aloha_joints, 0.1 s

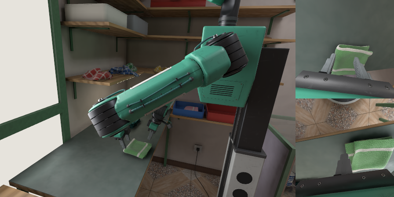R joints 38 30 -90 114 22 -85 86, 388 -71 856, 28 -1 -96, -2 100 -1, 0. L joints 58 30 -95 92 77 -60 -119, 492 60 869, -15 -29 -94, 3 -96 29, 50. Torso joints 825. Base. Camera 141 830 1387, 28 -92 -28, -95 -30 5
[1.014, 0.529, -1.652, 1.599, 1.350, -1.041, -2.083, 0.45, 0.657, 0.529, -1.563, 1.990, 0.376, -1.478, 1.500, 0.00, 0.825, 0.000, 0.000, 0.000]

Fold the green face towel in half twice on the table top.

[1.020, 0.502, -1.659, 1.594, 1.337, -1.059, -2.050, 0.39, 0.658, 0.518, -1.561, 1.986, 0.379, -1.485, 1.501, 0.03, 0.825, 0.000, 0.000, 0.000]
